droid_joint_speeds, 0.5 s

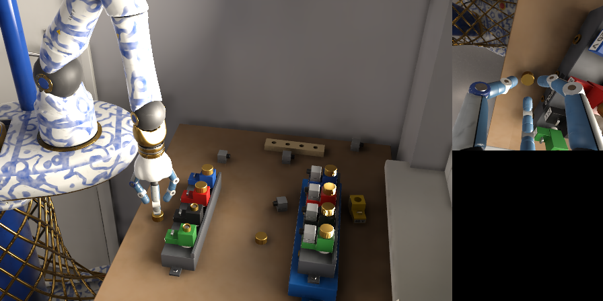R joints 31 25 -9 145 20 11 -30, 264 -168 873, 0 0 -100, 88 -48 -1, 40, tips 0 -28 146, 24 14 146, -24 14 146. Torso joints 586. Base. Camera 301 -1218 1758, 10 81 -58, 99 -13 0

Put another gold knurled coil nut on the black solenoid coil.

[0.22, 0.25, 0.23, -0.02, 0.06, -0.27, -0.08, 0.72, 0.000, 0.000, 0.000, 0.000, 0.000, 0.000, 0.000, 0.000, 0.000, 0.000, 0.000, 0.000, 0.000]
